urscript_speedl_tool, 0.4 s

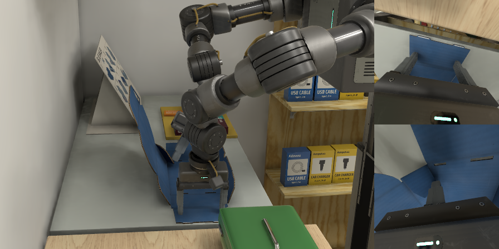R -26 601 1421, -46 87 -18, 88 47 0, 0. L 41 619 1146, -2 98 17, -100 0 -9, 90. Camera 1515, 0 33 94, 100 -1 0

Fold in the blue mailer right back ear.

speedl(in_tool([0.139, 0.040, -0.072, -0.09, -0.40, 0.20]), a=5) # right
rq_move(255) # right
speedl(in_tool([0.001, 0.000, 0.000, 0.00, 0.00, 0.00]), a=5) # left
rq_move(47) # left
